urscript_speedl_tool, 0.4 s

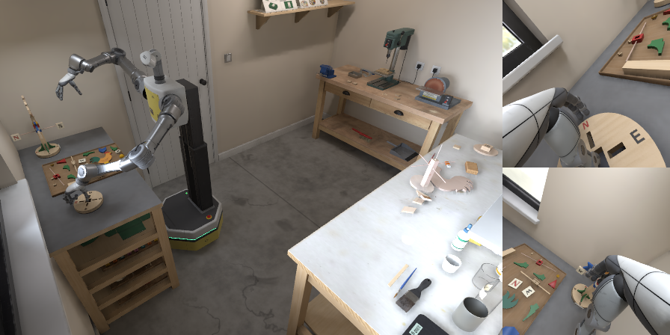R -1207 797 1894, 0 100 0, -78 0 -62, 104, tips 9 -10 133, 25 112 135, 7 113 135, -11 113 131. L -1001 1186 1291, 0 100 0, 97 0 24, 71, tips 11 -7 134, 25 -94 136, 7 -95 136, -11 -44 71. Base. Camera 2081, 0 59 81, 100 0 0

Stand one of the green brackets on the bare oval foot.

speedl(in_tool([0.000, 0.000, 0.000, 0.00, 0.00, 0.00]), a=5) # right
rq_move(0) # right
set_thumb([0.000, 0.000, 0.000]) # right
set_index([0.000, 0.000, 0.000]) # right
set_middle([0.000, 0.000, 0.000]) # right
set_ring([0.000, 0.000, 0.000]) # right
speedl(in_tool([0.001, 0.000, -0.076, 0.00, 0.00, 0.00]), a=5) # left
rq_move(79) # left
set_thumb([0.000, 0.000, 0.000]) # left
set_index([0.000, 0.000, 0.000]) # left
set_middle([0.000, 0.000, 0.000]) # left
set_ring([0.000, 0.000, 0.000]) # left
set_base([0.000, 0.000, 0.000])
